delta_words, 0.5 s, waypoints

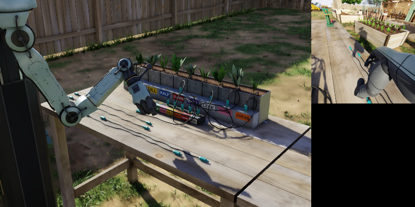R -16 649 1463, 52 86 1, 1 0 -100, 29, tips 22 23 129, 22 90 131, 8 53 89, -13 48 80. Base. Camera 760, -1 38 92, 100 3 0

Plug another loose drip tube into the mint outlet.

R right 0 open 1t499499500i500500500m499500500r500500500 B400500501
